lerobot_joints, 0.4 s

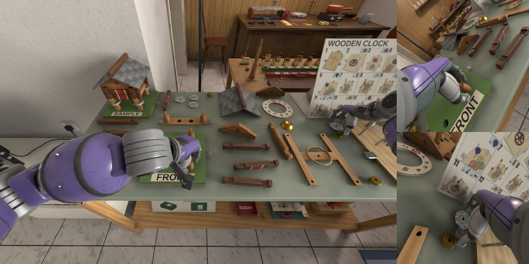R joints 75 50 -17 49 52 -58 -10, 607 -564 2, 0 -1 -100, 97 -24 0, 34, tips 15 13 111, 16 81 112, 6 44 75, -10 40 66. L joints 79 38 -67 135 30 -86 52, 416 27 38, 3 1 -100, -88 48 -2, 30, tips 14 -24 124, 24 -69 126, 6 -69 125, -10 -40 66. Torso joints 363. Base. Head 0 48. Camera 185 0 440, 67 0 -74, 0 -100 0
{"right_j1.pos": 75.0, "right_j2.pos": 50.0, "right_j3.pos": -16.5, "right_j4.pos": 48.6, "right_j5.pos": 52.2, "right_j6.pos": -57.6, "right_j7.pos": -9.6, "right_grip.pos": 36, "right_thumb_x.pos": 15.5, "right_thumb_y.pos": 13.1, "right_thumb_z.pos": 110.8, "right_index_x.pos": 15.8, "right_index_y.pos": 80.6, "right_index_z.pos": 111.8, "right_middle_x.pos": 6.1, "right_middle_y.pos": 43.7, "right_middle_z.pos": 74.6, "right_ring_x.pos": -9.6, "right_ring_y.pos": 40.2, "right_ring_z.pos": 66.2, "left_j1.pos": 78.7, "left_j2.pos": 38.0, "left_j3.pos": -67.1, "left_j4.pos": 134.8, "left_j5.pos": 30.1, "left_j6.pos": -86.2, "left_j7.pos": 52.5, "left_grip.pos": 31, "left_thumb_x.pos": 14.3, "left_thumb_y.pos": -23.8, "left_thumb_z.pos": 124.0, "left_index_x.pos": 23.5, "left_index_y.pos": -69.1, "left_index_z.pos": 125.7, "left_middle_x.pos": 5.9, "left_middle_y.pos": -68.9, "left_middle_z.pos": 125.2, "left_ring_x.pos": -9.8, "left_ring_y.pos": -40.0, "left_ring_z.pos": 66.0, "t1.pos": 362.6, "forward.pos": 0.0, "left.pos": 0.0, "turn_left.pos": 0.0, "pan.pos": 0.0, "tilt.pos": 48.0}

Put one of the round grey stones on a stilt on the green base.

{"right_j1.pos": 75.0, "right_j2.pos": 49.6, "right_j3.pos": -16.5, "right_j4.pos": 47.8, "right_j5.pos": 52.2, "right_j6.pos": -56.9, "right_j7.pos": -10.1, "right_grip.pos": 26, "right_thumb_x.pos": 16.8, "right_thumb_y.pos": 20.0, "right_thumb_z.pos": 106.7, "right_index_x.pos": 16.4, "right_index_y.pos": 73.8, "right_index_z.pos": 107.4, "right_middle_x.pos": 6.3, "right_middle_y.pos": 43.8, "right_middle_z.pos": 74.6, "right_ring_x.pos": -9.7, "right_ring_y.pos": 40.2, "right_ring_z.pos": 66.2, "left_j1.pos": 78.7, "left_j2.pos": 38.0, "left_j3.pos": -67.1, "left_j4.pos": 134.7, "left_j5.pos": 30.1, "left_j6.pos": -86.2, "left_j7.pos": 52.5, "left_grip.pos": 31, "left_thumb_x.pos": 14.5, "left_thumb_y.pos": -23.9, "left_thumb_z.pos": 124.0, "left_index_x.pos": 23.5, "left_index_y.pos": -69.0, "left_index_z.pos": 125.7, "left_middle_x.pos": 5.8, "left_middle_y.pos": -69.0, "left_middle_z.pos": 125.2, "left_ring_x.pos": -9.8, "left_ring_y.pos": -40.1, "left_ring_z.pos": 65.6, "t1.pos": 362.6, "forward.pos": -0.1, "left.pos": 0.1, "turn_left.pos": 0.0, "pan.pos": -0.1, "tilt.pos": 47.9}
